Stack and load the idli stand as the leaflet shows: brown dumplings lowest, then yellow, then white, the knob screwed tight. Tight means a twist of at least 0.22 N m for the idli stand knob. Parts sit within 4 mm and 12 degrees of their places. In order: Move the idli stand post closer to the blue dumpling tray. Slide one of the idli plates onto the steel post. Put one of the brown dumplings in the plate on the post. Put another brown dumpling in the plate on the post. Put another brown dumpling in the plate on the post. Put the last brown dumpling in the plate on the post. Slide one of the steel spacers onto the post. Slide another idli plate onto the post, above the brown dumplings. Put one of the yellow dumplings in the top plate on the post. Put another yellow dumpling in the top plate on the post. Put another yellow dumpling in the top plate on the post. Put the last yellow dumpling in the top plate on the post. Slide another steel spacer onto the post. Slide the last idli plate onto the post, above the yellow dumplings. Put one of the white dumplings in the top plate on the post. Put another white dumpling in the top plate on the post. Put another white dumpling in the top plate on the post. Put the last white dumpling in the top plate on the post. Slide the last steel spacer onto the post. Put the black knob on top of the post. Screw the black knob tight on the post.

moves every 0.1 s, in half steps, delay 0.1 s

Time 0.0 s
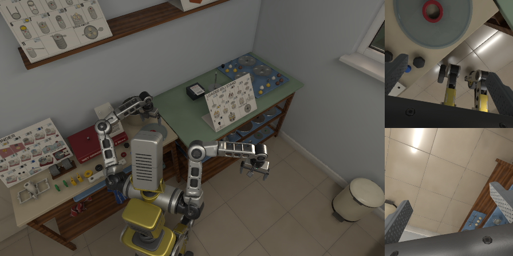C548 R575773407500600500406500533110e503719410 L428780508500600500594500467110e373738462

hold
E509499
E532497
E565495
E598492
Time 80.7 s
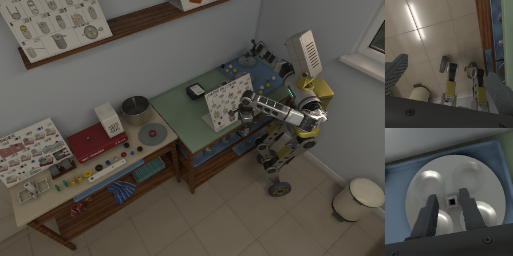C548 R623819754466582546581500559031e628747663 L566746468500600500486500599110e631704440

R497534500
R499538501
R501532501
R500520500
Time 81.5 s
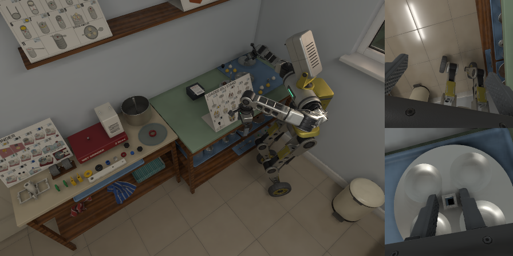C548 R623828754466582546581500559031e633751664 L566746468500600500486500599110e631704440

R499500499500500500469
hold
hold
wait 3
R497472492500498500500
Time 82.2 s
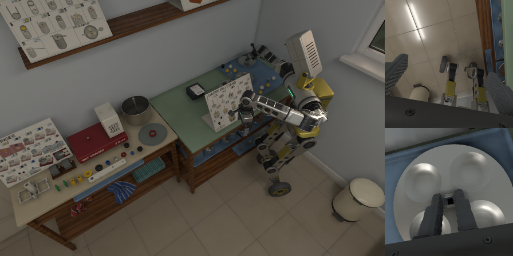C548 R623828754466582546581500559018e632750664 L566746468500600500486500599110e631704440

R491444481500494500500
R473430456500484500500
R459434429501476499500
R453440416501474499500e427438449
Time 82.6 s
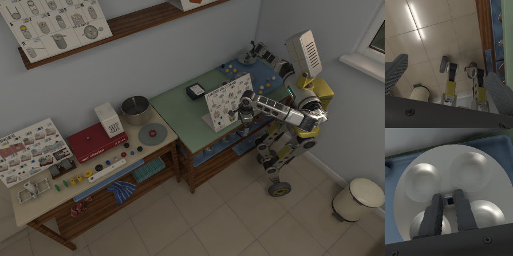C548 R620819749464582544578500563018e624744661 L566746468500600500486500599110e631704440

R451444411500472500500e438440446
R451448409499470501500
R450450407499470501500
R448450406500470500500
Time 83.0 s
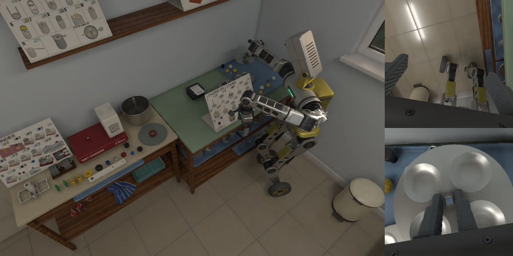C548 R610806730455582537563500577018e610732649 L566746468500600500486500599110e631704440

R449450404499470499500
R451452406499470499500
R451454406497470500500
R450456404497470500500
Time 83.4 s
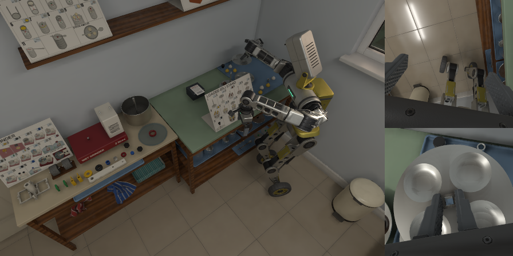C548 R601796713450582528548499588018e600723635 L566746468500600500486500599110e631704440

R448458403500468500500
R448462400500468500500
R448464400499470499500
R448470397499470499500
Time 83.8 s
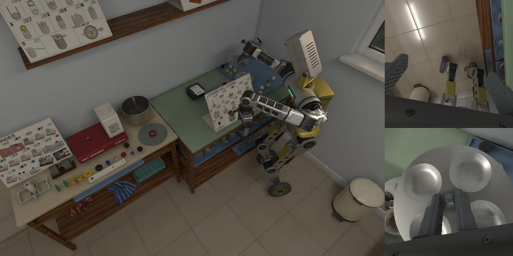C548 R589786690444581515525499597018e595716619 L566746468500600500486500599110e631704440

R449478396499468499500e494476421
R448490395497468500500e498482422
R448498400499472501500e498492425
R457512417500476500500e496502439
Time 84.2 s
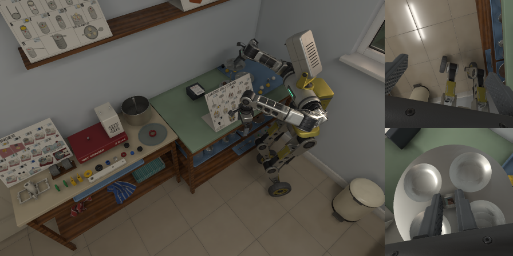C548 R579780671443582504505499600018e593711601 L566746468500600500486500599110e631704440

R471520437499482499500
R486516468499490499500
R495506490
hold
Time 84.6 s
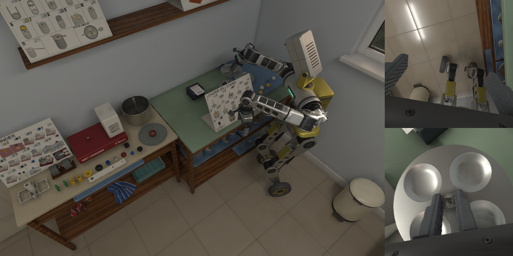C548 R571783654443582494489500599018e592712591 L566746468500600500486500599110e631704440

hold
R500512500
R501526501499500501500
R501538501
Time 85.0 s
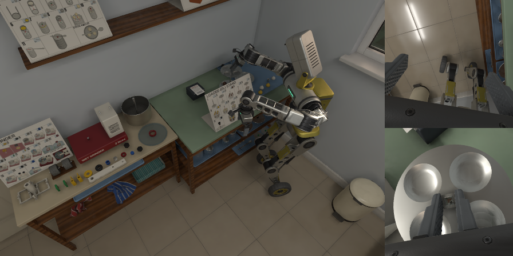C548 R571785654443582494489500599018e592713591 L566746468500600500486500599110e631704440

R501542501
R501558499
R501572499
R500582500
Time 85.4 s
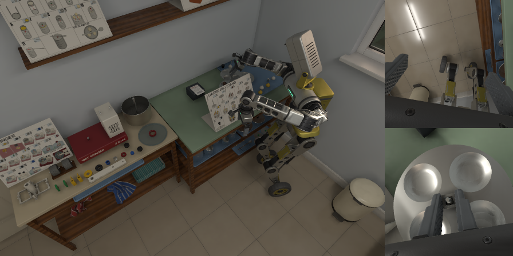C548 R571797654443582493489501599018e590718595 L566746468500600500486500599110e631704440

R500578500
R500560500
R501538501
R501518501
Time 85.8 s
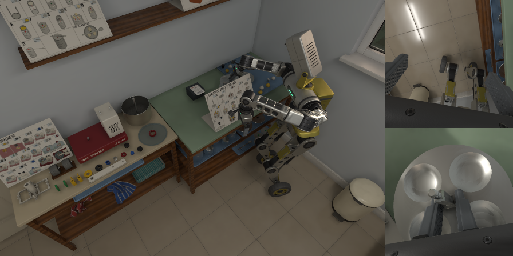C548 R571812654443582493489501599018e587727599 L566746468500600500486500599110e631704440

R501504499
hold
hold
R500500500500500500512
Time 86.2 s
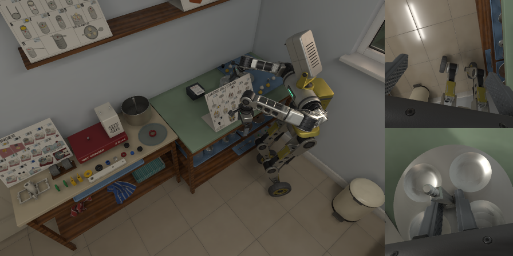C548 R571813654443582493489500599018e586729599 L566746468500600500486500599110e631704440

hold
hold
R500500500
R504496501
R523482505500502500500
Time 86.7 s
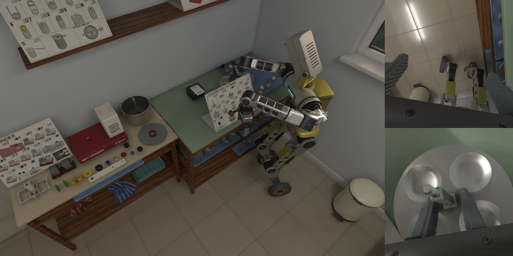C548 R571813654443582493489500599030e586729599 L566746468500600500486500599110e631704440

R543468515500502497500
R550474549501508487500
R544490582502512477500
R535506601502516472500
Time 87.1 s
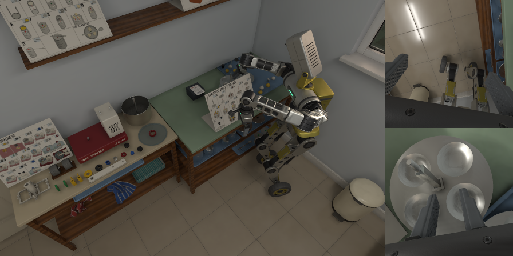C548 R578808659445584495492500600030e587727602 L566746467500600500486500599110e631704440

R527512604502518469513
R523516605502518469500
R518520604499518469500
R518522604499518469500
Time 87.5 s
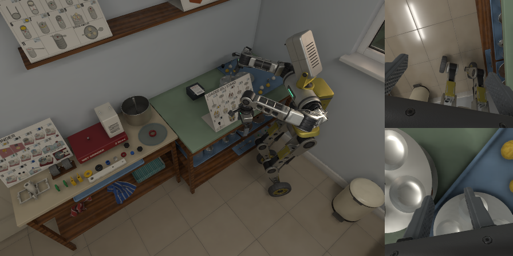C548 R585810681465594501504500600043e588734615 L566746468500600500486500599110e631704440

R517520603497516470500
R514518597498516473500
R514520591498516473500
R511528570498512479500
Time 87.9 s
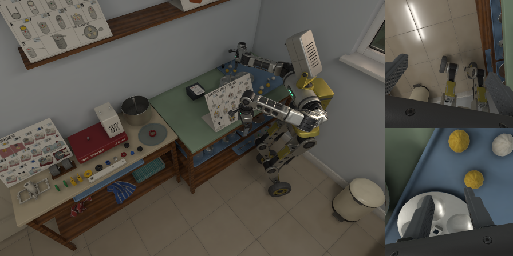C548 R589815705490599501518500598043e594745632 L566746468500600500486500599110e631704440

R509538546498508487500
R502532524500504494500
R500514508500502497500
R499502501
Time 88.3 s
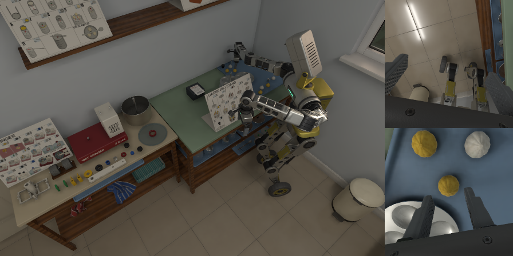C548 R591821715500600500523500597043e604753644 L566746468500600500486500599110e631704440

R500500500
hold
R497514500
R497532500
R499540501
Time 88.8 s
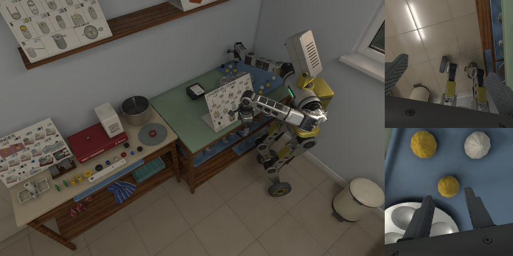C548 R590822714500600500523500597043e604754645 L566746468500600500486500599110e631704440

R500536500500500503497
R500524500
R499514499500500500500
R499506499500500500497
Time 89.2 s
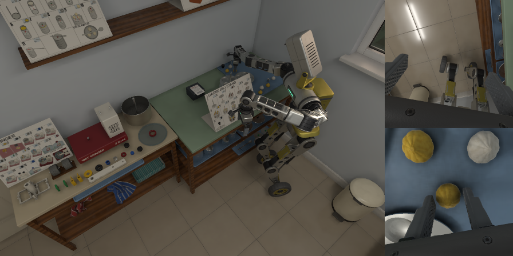C548 R590830715499600500523500597040e606758646 L566746468500600500486500599110e631704440

R500502500
R500500500500500500497
hold
R500500500500500500497
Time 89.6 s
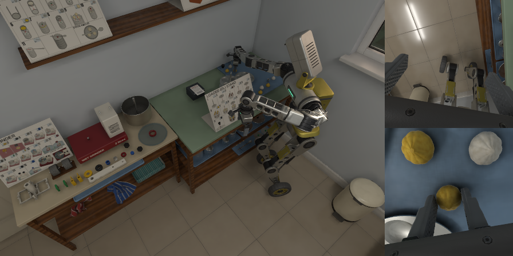C548 R590831715499600500523500597035e606759646 L566746468500600500486500599110e631704440

hold
R500498500
R498478496e488478495
R498448487500498500497
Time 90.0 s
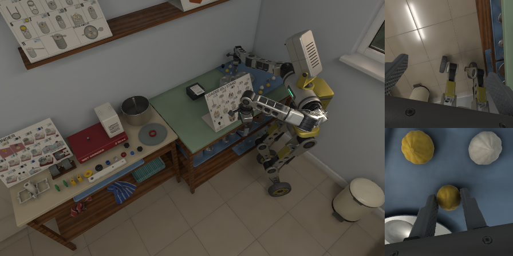C548 R590830715499600500523500597033e606759646 L566746468500600500486500599110e631704440

R490440458500492500496
R484448423499484499508
R479458402500480497500
R480462395500480497508e443462393
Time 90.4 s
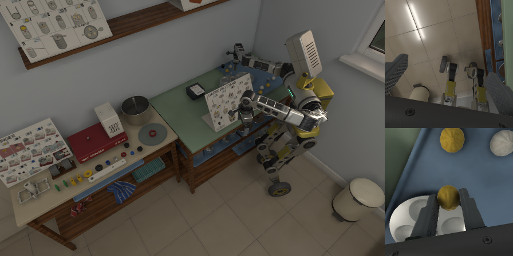C548 R588820706499600500518500598030e597750635 L566746468500600500486500599110e631704440

R479466393499478499500e458462396
R479466393499478499500e468468397
R479470393499478499500e477472395 Le500506500
R477474392499480499500e486476397
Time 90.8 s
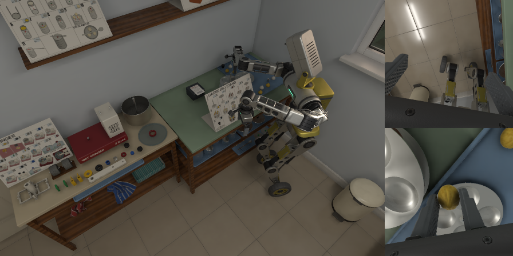C548 R583811680499600501500499600029e587742612 L566746468500600500486500599110e631703440

R484498414499484499500e494488421
R489526447499490499500
R495538476499494499500
R498528493
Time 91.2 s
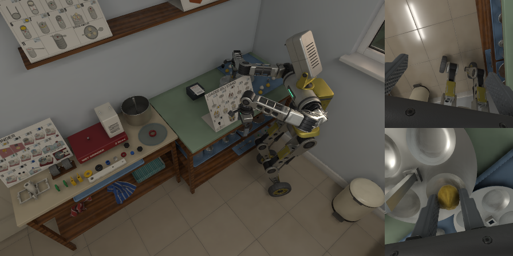C548 R580812665500600500490500599029e585740595 L566746468500600500486500599110e631704440

R500516497
R500506500
hold
hold
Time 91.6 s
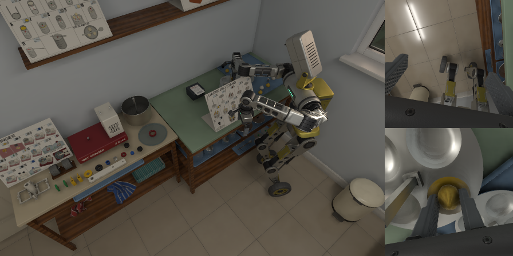C548 R580815665500600500489500599029e585742595 L566746468500600500486500599110e631704440

R500500500500500500510
R500500500500500500509
hold
R508482500500502500500
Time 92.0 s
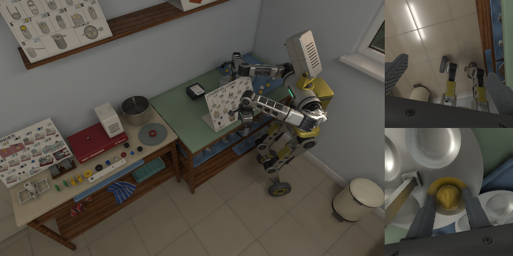C548 R580815665500600500489500599038e585742595 L566746468500600500486500599110e631704440

R517458499
R547462497500506500500
R583484492500512500500
R604504493500514500500
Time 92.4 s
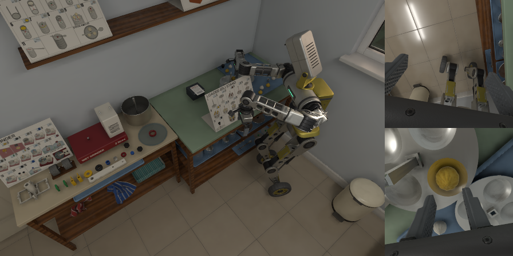C548 R587809664500600500493500600038e585739594 L566746468500600500486500599110e631704440

R607510493500514500505e501492517
R609512491499514499500
R609514491499514499500
R610514493500514497500
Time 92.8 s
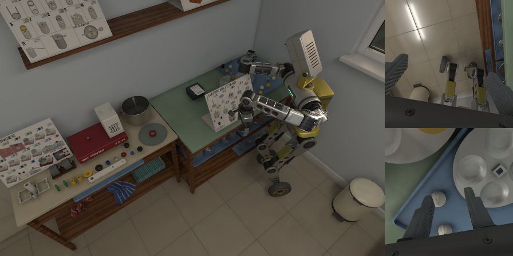C548 R611811662499600500503500600043e585737597 L566746468500600500486500599110e631704440

R609514494501514499500
R607514493500514500500
R607514493499514499500
R609514491499514499500
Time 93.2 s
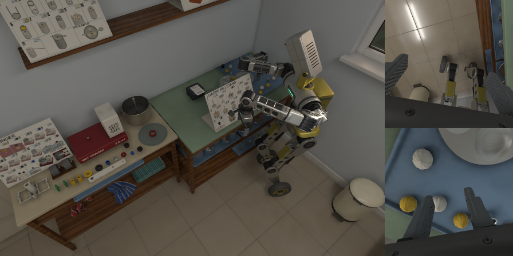C548 R634814661499600500514500599043e586739608 L566746468500600500486500599110e631704440

R606516492500514500500
R586526495500510500500
R558538496501506499500
R530530497501504499500
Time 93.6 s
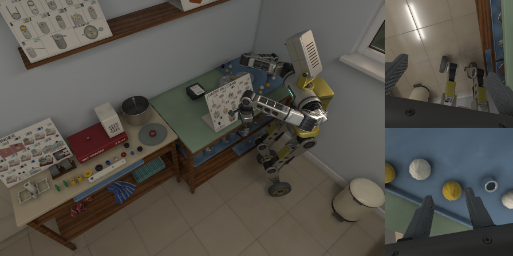C548 R655819660499600500522500598043e592743627 L566746468500600500486500599110e631704440

R510512498
hold
R500500500
hold
R500512500
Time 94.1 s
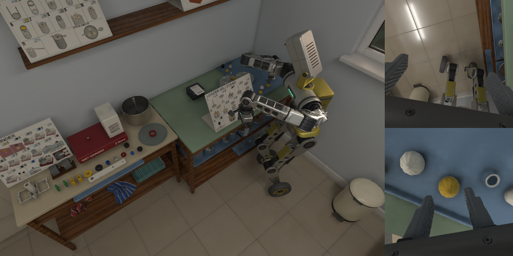C548 R657821659500600500523500597043e594745631 L566746468500600500486500599110e631704440

R500530500499500499500
R499538501
R499536501500500500497
R500524500500500500496
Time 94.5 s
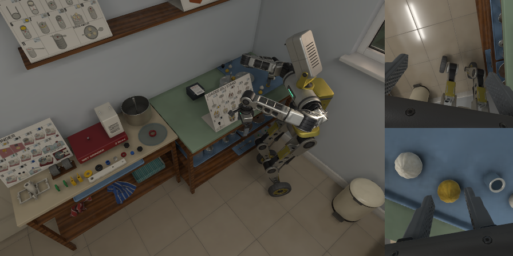C548 R657827659500600500523500597043e594747632 L566746468500600500486500599110e631704440

R500514500
R500506500500500500497
hold
R500500500500500500497
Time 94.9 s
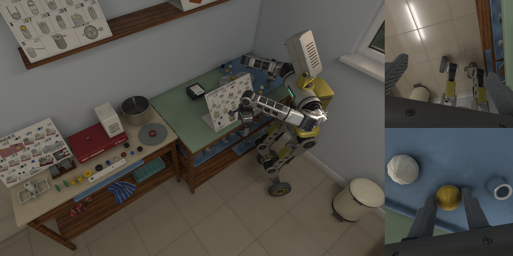C548 R657830659500600500523500597036e595748633 L566746468500600500486500599110e631704440

hold
R500500500500500500497
hold
R500498500
R496478499
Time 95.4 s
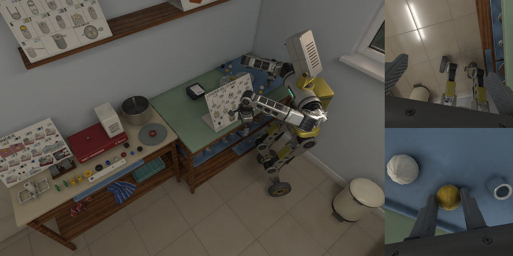C548 R657830659500600500523500597032e595748633 L566746468500600500486500599110e631704440

R487450496500500500497
R456444492500500500496
R420456486500500500508
R399468483500500500508
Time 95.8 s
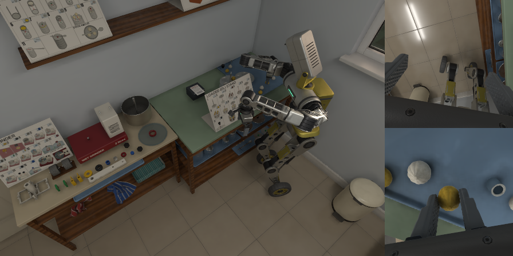C548 R650821658500600500523500597029e592744627 L566746468500600500486500599110e631704440

R393474480
R392476482
R392476482
R392478482
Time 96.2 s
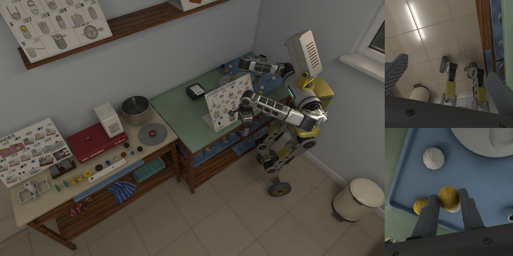C548 R627815654501600500523500597029e586736604 L566746468500600500486500599110e631704440

R392478482
R392476482
R393476480500502503500
R393480480
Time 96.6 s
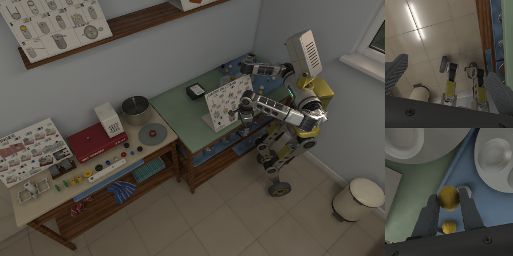C548 R604810650501600500523500597029e586731586 L566746468500600500486500599110e631704440

R393486483
R417506486500500500500
R450530492
R477538495
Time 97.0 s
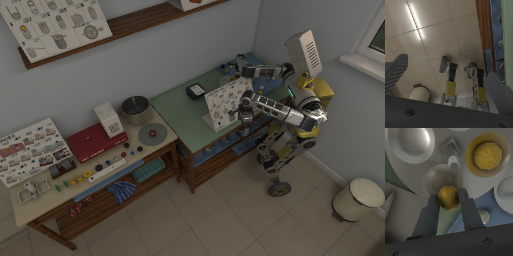C548 R584809647500600500524500597029e588732578 L566746468500600500486500599110e631704440

R493528499
R500514500
hold
hold
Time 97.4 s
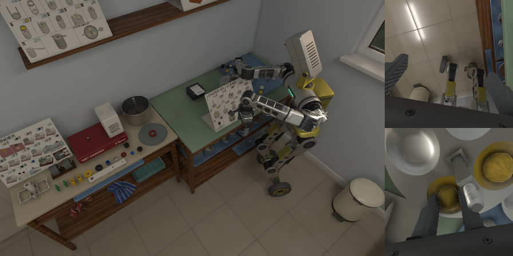C548 R582815646500600500524500597029e587736578 L566746468500600500486500599110e631704440

R500500500
R500500500500500500510
hold
hold
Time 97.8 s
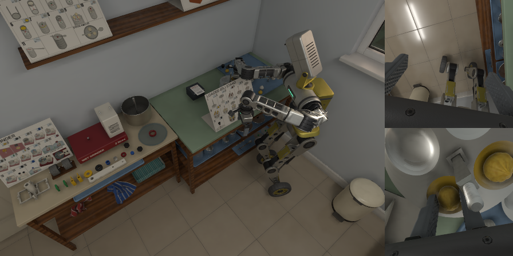C548 R582815646500600500524500597039e587736578 L566746468500600500486500599110e631704440

hold
hold
R500478500
R501446501
R519432518e506456508
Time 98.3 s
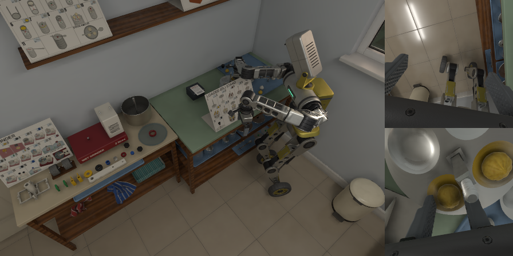C548 R582811646500600500524500597039e587735578 L566746468500600500486500599110e631704440

R544440541
R542470569500496503500
R521504593502488507505
R498526602502484510500
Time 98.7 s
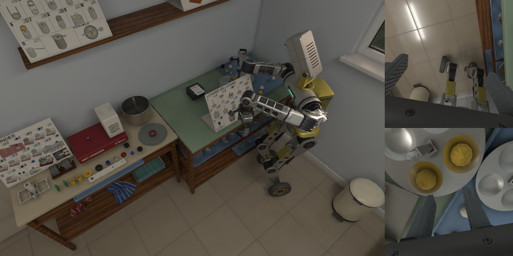C548 R589801657498600500522500598041e587728585 L566746468500600500486500599110e631704440

R483532604502482513500e500514606
R471534602503480514500e507518604
R467536600503478514500e514526603
R463536599501478514500e522532602
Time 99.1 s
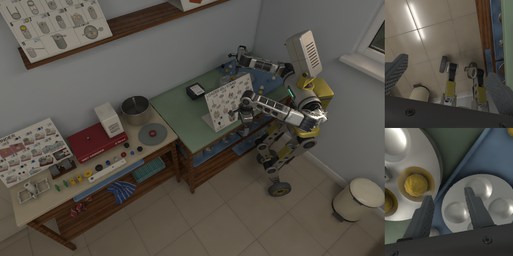C548 R586807677490600500510500600044e587732607 L566746468500600500486500599110e631704440

R461536598501480514500e531536602
R458536595502480515500e539542602
R458536592501480514500e554546604
R465530582499482513500e560550597
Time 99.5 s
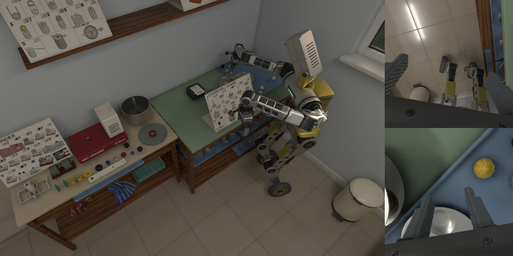C548 R577816700480598498492501600044e593740630 L566746468500600500486500599110e631704440

R470524568500486511500
R477518552500490511500
R486510527
R493502510500498503500
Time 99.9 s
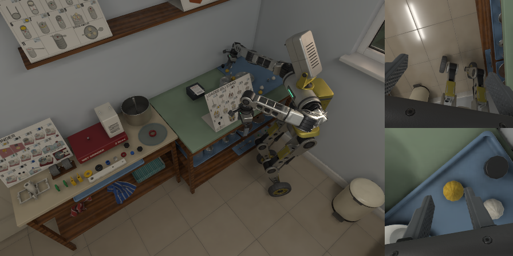C548 R572821714473596495482500598044e607750648 L566746468500600500486500599110e631704440

R494500500
hold
hold
R499504499
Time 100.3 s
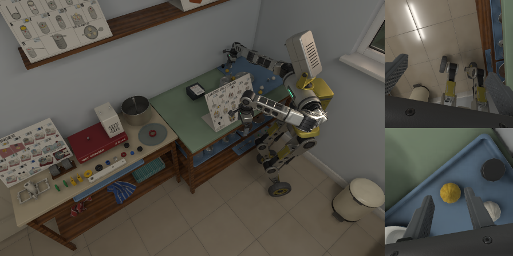C548 R572821714473596495482500598044e610752650 L566746468500600500486500599110e631704440

R497518497
R496532499
R499538501
R501532501501500501497
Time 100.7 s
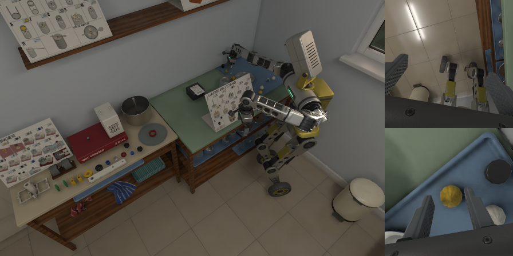C548 R571826714473596495482500598044e610754651 L566746468500600500486500599110e631704440

R500520500
R499512499500500500497
hold
R500502500500500500497
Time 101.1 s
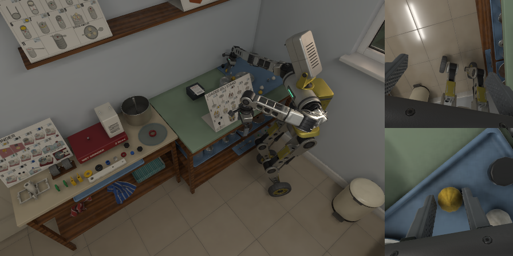C548 R571830714472596495482500598038e612758652 L566746468500600500486500599110e631704440

hold
R500500500500500500497
hold
hold
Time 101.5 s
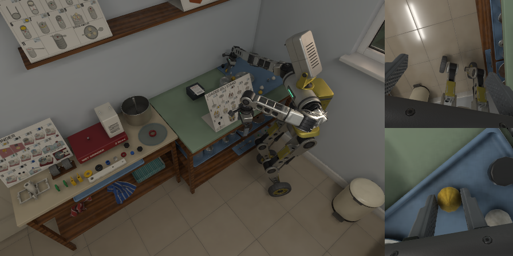C548 R571830714472596495482500598033e612758652 L566746468500600500486500599110e631704440

R498472496501498499500
R497446486501492499497
R490442464500480500496e455442461
R489454444500470500508e453444454 Le499500499
